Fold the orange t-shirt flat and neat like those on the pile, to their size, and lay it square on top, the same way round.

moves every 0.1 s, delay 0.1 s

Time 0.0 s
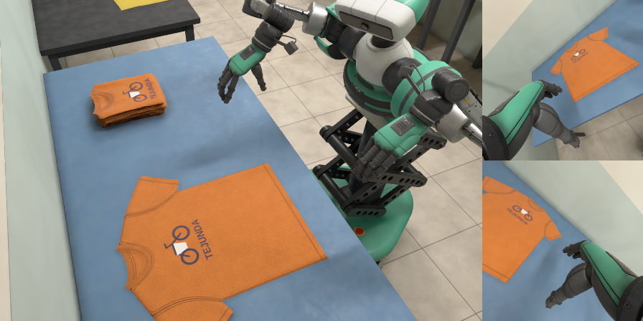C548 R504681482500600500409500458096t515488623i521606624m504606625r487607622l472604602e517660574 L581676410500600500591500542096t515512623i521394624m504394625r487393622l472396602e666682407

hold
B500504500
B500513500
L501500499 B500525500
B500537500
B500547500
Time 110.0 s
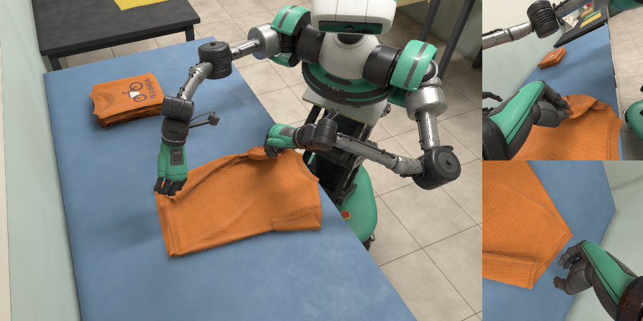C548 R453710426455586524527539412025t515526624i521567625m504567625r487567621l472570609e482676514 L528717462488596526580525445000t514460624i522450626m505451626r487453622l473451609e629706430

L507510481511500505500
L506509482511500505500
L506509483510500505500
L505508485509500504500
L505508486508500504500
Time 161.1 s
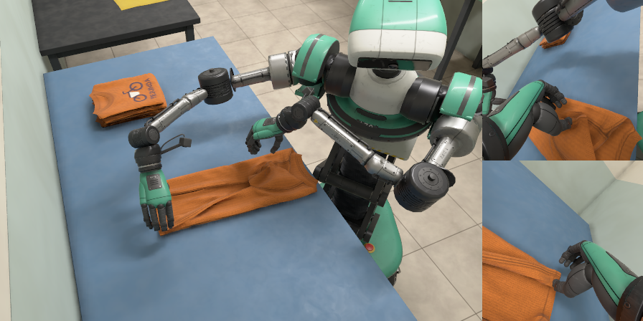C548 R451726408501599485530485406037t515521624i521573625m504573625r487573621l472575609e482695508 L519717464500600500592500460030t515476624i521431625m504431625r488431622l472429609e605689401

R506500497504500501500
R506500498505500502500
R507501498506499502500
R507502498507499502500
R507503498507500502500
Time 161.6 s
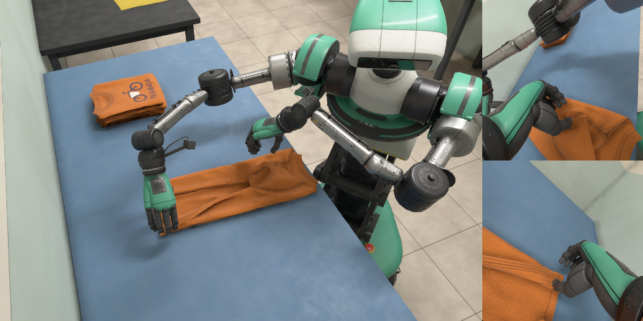C548 R454726407499600492530493405037t515521624i521573625m504573625r487573621l472575609e482694505 L519717464500600500592500460030t515476624i521431625m504431625r488431622l472429609e605689401

R506504499508500502500
R505504500509500502500
R504506500509500503500
R503508501509500503500
R503510503509500503500
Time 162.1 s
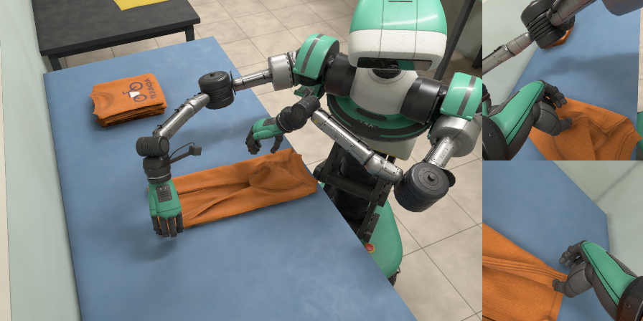C548 R457729407495599509530510405037t515521624i521573625m504573625r487573621l472575609e483692500 L519717464500600500592500460030t515476624i521431625m504431625r488431622l472429609e605689401

R500507507506500502500
R498504511503500501500
R496502515 L500499501
R494500518
R494499517
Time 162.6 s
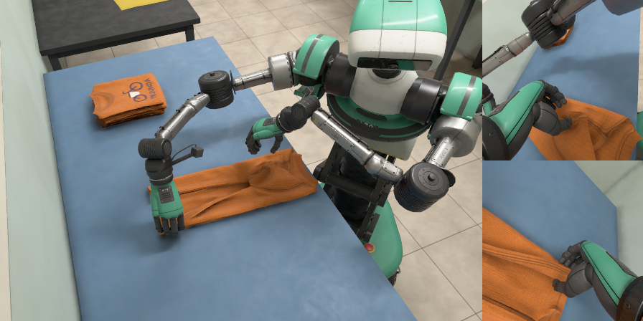C548 R456732412492598517530518406037t515521624i521573625m504573625r487573621l472575609e483692500 L519717464500600500592500460030t515476624i521431625m504431625r488431622l472429609e605689401

R495499514
R496499511
R497500509
R498500506
hold
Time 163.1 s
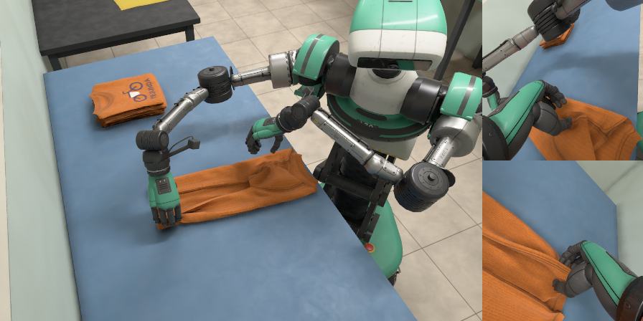C548 R454732418492598516530518406037t515521624i521573625m504573625r487573621l472575609e482692507 L519717464500600500592500460030t515476624i521431625m504431625r488431622l472429609e605689401

hold
hold
R500499499
R500497499
R501495500
R500495502
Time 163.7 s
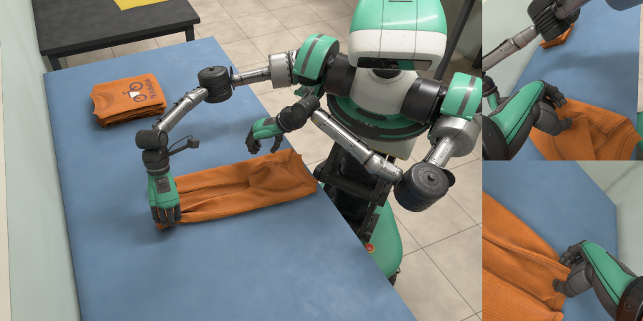C548 R453732419492598517530518406037t515521624i521573625m504573625r487573621l472575609e482692507 L519717464500600500592500460030t515476624i521431625m504431625r488431622l472429609e605689401

R498496504
R497497507
R496498510
R495499511
R495500511
